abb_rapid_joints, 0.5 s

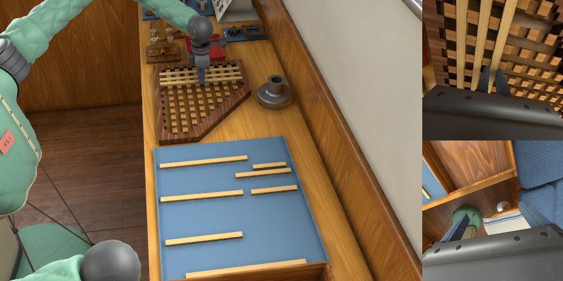R joints 7 105 7 111 109 -97 22, 567 -609 1074, 0 0 -100, 0 -100 0, 110. L joints 112 65 -114 112 97 -83 51, 702 398 878, 0 0 -100, 12 -99 0, 15. Torso joints 510. Base. Camera 706 -942 1871, 2 71 -70, 100 -2 0
T_ROB_R: MoveAbsJ [6.6,105.4,7.3,110.9,109.4,-97.0,22.2], vmax, fine, tool0;
T_ROB_R: g_MoveTo 110.0;
T_ROB_L: MoveAbsJ [112.3,65.2,-114.0,111.8,96.9,-83.0,51.0], vmax, fine, tool0;
T_ROB_L: g_MoveTo 14.7;
Set_torso [510.4];
Set_base [0.0,0.0,0.0];

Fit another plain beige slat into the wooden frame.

T_ROB_L: MoveAbsJ [112.6,65.1,-113.6,111.8,97.3,-83.6,51.1], vmax, fine, tool0;
T_ROB_L: g_MoveTo 29.7;
Set_base [0.1,0.0,0.0];
